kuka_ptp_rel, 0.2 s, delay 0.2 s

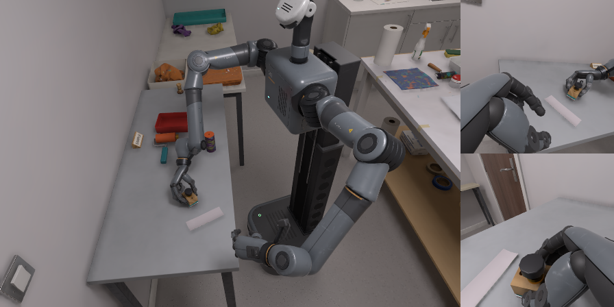R joints 92 27 -123 89 127 16 38, 565 107 917, -26 66 -70, 93 36 -1, 34, tips 15 18 123, 25 68 124, 6 68 124, -14 43 56. L joints 73 108 -123 92 9 59 112, 430 423 1049, -19 -72 -67, -97 26 0, 12, tips 17 -26 123, 25 -67 125, 6 -44 75, -13 -40 67. Torso joints 747. Base. Camera 579 881 1873, -19 -70 -69, -95 32 -6

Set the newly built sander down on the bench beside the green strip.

R: PTP_REL {A1 -0.27, A2 0.05, A3 0.12, A4 -0.15, A5 -0.37, A6 -0.08, A7 0.14}
R: GRIP(19.1)
L: PTP_REL {A1 0.03, A2 -0.02, A3 0.04, A4 0.02, A5 -0.05, A6 -0.06, A7 0.09}
L: GRIP(12.7)
